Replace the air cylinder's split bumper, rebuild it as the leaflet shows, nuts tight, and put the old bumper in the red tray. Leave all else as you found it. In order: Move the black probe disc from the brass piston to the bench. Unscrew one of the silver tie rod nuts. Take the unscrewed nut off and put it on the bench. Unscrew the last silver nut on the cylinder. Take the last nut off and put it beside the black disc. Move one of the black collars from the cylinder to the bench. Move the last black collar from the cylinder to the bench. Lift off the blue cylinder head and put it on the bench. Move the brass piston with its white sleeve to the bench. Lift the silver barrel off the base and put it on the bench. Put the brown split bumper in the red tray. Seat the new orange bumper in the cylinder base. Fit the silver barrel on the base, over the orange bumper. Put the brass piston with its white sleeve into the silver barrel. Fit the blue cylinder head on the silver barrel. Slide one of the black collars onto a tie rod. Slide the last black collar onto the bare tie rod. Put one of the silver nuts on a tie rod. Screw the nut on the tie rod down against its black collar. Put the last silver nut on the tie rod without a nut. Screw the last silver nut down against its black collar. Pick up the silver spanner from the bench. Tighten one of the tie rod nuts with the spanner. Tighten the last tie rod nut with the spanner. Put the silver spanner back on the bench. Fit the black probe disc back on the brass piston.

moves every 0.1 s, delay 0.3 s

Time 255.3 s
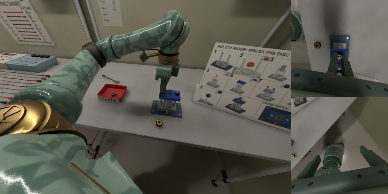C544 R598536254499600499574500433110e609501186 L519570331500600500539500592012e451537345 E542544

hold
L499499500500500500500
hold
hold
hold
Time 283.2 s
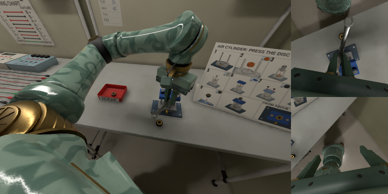C544 R598536254499600499574500433110e609501186 L522570314500600500429500570013e459532344 E542544

L500492499
L500484499500497500500
L501481497500483500500
L502482495500467500500
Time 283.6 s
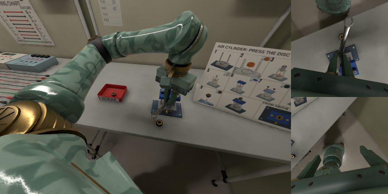C544 R598536254499600499574500433110e609501186 L522569313500600500428500570013e459531344 E542544

L502488494500456500500
L502495494500454500500
L502505495500461500500
L502513497500471500500
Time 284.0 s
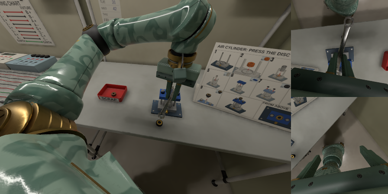C544 R598536254499600499574500433110e609501186 L523562312500600500406500534013e459521342 E542544

L501517498500484500500
L500516499
L499510499
hold
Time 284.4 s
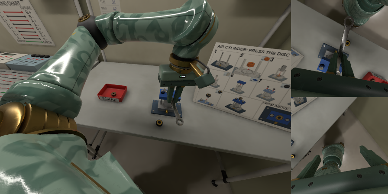C544 R598536254499600499574500433110e609501186 L524567311499600501400499491013e459519342 E542544

hold
hold
L499499501500499500500
L498499502
L498499503
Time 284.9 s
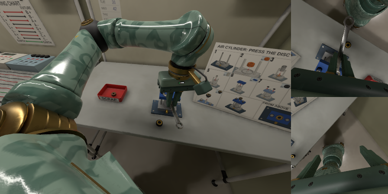C544 R598536254499600499574500433110e609501186 L524570310499600500400499490013e459520342 E542544

L497499503
L497500504
L497500504
L498499504
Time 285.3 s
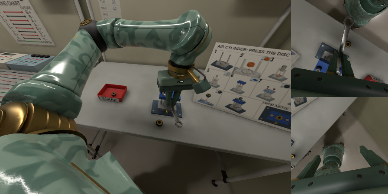C544 R598536254499600499574500433110e609501186 L523570312499600500401499489013e458521342 E542544

L498499505
L497500506
L497500505
L498500504
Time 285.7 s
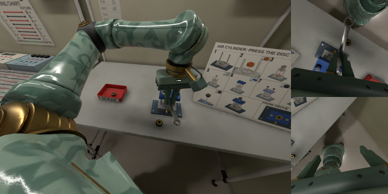C544 R598536254499600499574500433110e609501186 L522570314499600500401499490013e456521343 E542544

L498500503
L499500502
hold
hold
